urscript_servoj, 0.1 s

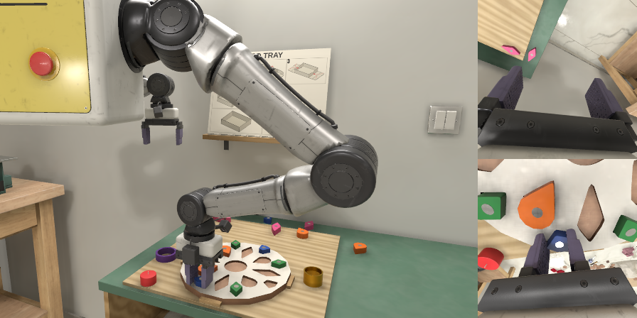R joints -20 55 -52 130 12 -74 -95, 113 -253 889, 0 0 -100, -33 -94 0, 30. L joints 73 7 -82 97 74 -98 88, 442 -76 1166, 0 0 -100, 0 100 0, 94. Torso joints 550. Base. Camera -552 -378 1290, 98 6 -18, 6 -100 1
servoj([-0.3425, 0.9594, -0.9085, 2.2738, 0.2165, -1.2958, -1.6603]) # right
rq_move(174) # right
servoj([1.2776, 0.1151, -1.4296, 1.6903, 1.2921, -1.7069, 1.5359]) # left
rq_move(0) # left
set_torso([0.550])
set_base([0.000, 0.000, 0.0000])

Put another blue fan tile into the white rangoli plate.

servoj([-0.3424, 0.9587, -0.9088, 2.2712, 0.2166, -1.2931, -1.6610]) # right
rq_move(137) # right
